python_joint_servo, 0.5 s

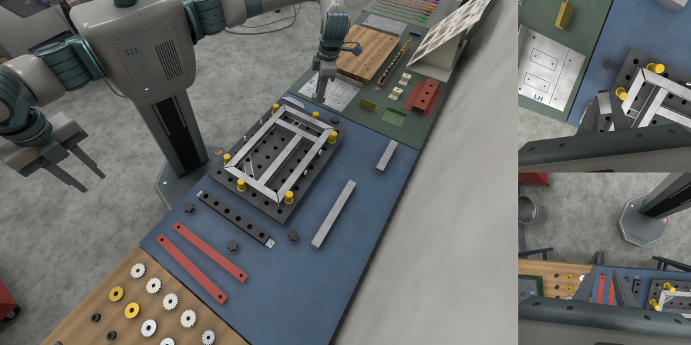R joints 107 63 -78 128 -66 106 -124, 425 -314 257, 0 0 -100, -24 97 0, 38. L joints 106 80 -101 122 95 -92 -88, 450 453 118, 1 0 -100, 76 -65 0, 24. Torso joints 671. Base. Camera 913 -157 755, -44 30 -85, 60 80 -2
right.servo_j([1.871, 1.093, -1.354, 2.235, -1.153, 1.849, -2.168])
right.gripper.move(0.038)
left.servo_j([1.855, 1.393, -1.767, 2.136, 1.652, -1.609, -1.537])
left.gripper.move(0.024)
torso.move(0.671)
base.move(0.000, 0.000, 0.000)

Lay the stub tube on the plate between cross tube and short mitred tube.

right.servo_j([1.874, 1.092, -1.353, 2.233, -1.149, 1.851, -2.168])
left.servo_j([1.908, 1.239, -1.794, 2.218, 1.708, -1.584, -0.629])
left.gripper.move(0.013)
torso.move(0.669)
